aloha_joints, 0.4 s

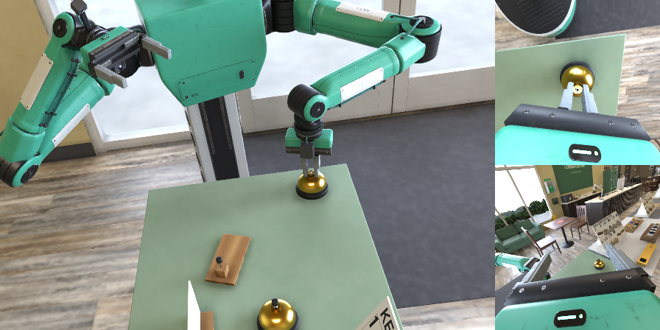R joints 62 53 -13 140 -113 76 38, 481 -222 454, 82 54 -17, 55 -84 -2, 110. L joints 84 39 -91 117 -97 87 -135, 493 114 61, 0 0 -100, 54 84 0, 17. Torso joints 580. Camera 1374 -256 878, -76 18 -63, 32 94 -12
[1.463, 0.678, -1.591, 2.034, -1.689, 1.518, -2.352, 0.16, 1.076, 0.926, -0.223, 2.446, -1.965, 1.327, 0.665, 1.00, 0.580]

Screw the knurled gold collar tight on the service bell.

[1.466, 0.676, -1.590, 2.036, -1.684, 1.523, -2.353, 0.28, 1.078, 0.926, -0.222, 2.447, -1.964, 1.328, 0.665, 1.00, 0.579]
